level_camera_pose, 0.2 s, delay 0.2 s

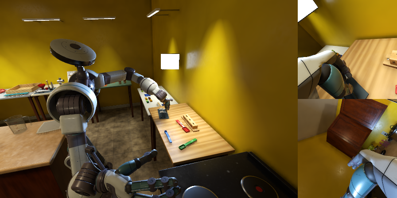R 18 342 283, 93 -16 33, 29 -22 -93, 119, tips 21 -14 152, 30 130 154, 6 130 155. L 159 720 1314, 3 100 6, -34 7 -94, 17, tips 22 -39 153, 34 -76 155, 10 -77 155. Base. Camera 818, -2 41 91, 100 5 0
R504586321593484533529478407119t500500500i500500500m500500500 L540680578503600506466507406017t500500500i500500500m500500500 B500500500

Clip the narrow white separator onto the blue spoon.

L530682592500600507495507400018i500499500
